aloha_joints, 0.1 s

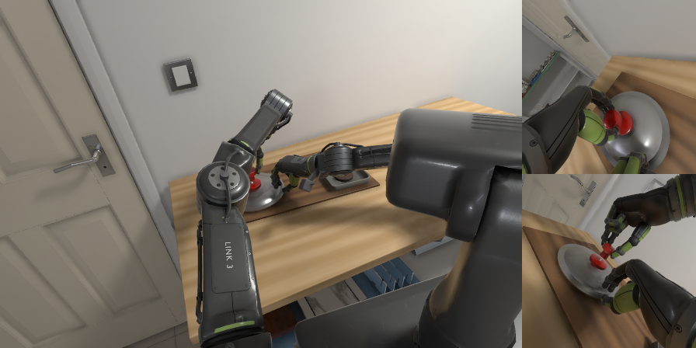R joints 101 30 -98 99 50 -40 58, 584 19 34, 35 23 -91, 73 53 42, 10, tips 15 35 124, 24 60 125, 6 60 125, -10 40 66, -21 39 60. L joints 111 -2 -103 39 -104 107 -80, 625 102 92, 0 0 -100, -39 -92 0, 32, tips 14 -22 124, 23 -69 125, 6 -69 125, -10 -43 56, -22 -42 51. Torso joints 224. Base. Camera -75 172 531, 83 -12 -55, -23 -96 -14
[1.932, -0.042, -1.789, 0.678, -1.809, 1.864, -1.403, 0.33, 0.014, -0.022, 0.124, 0.023, -0.069, 0.125, 0.006, -0.069, 0.125, -0.010, -0.043, 0.056, -0.022, -0.042, 0.051, 1.762, 0.516, -1.706, 1.730, 0.869, -0.699, 1.006, 0.10, 0.015, 0.035, 0.124, 0.024, 0.060, 0.125, 0.006, 0.060, 0.125, -0.010, 0.040, 0.066, -0.021, 0.039, 0.060, 0.224, 0.000, 0.000, 0.000]

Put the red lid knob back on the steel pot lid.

[1.931, -0.043, -1.790, 0.674, -1.810, 1.863, -1.404, 0.18, 0.016, -0.040, 0.120, 0.023, -0.060, 0.123, 0.006, -0.062, 0.123, -0.010, -0.042, 0.057, -0.022, -0.042, 0.051, 1.754, 0.513, -1.708, 1.726, 0.861, -0.696, 1.009, 0.13, 0.015, 0.033, 0.125, 0.024, 0.059, 0.125, 0.007, 0.060, 0.125, -0.010, 0.040, 0.066, -0.021, 0.039, 0.059, 0.223, 0.000, 0.000, 0.000]
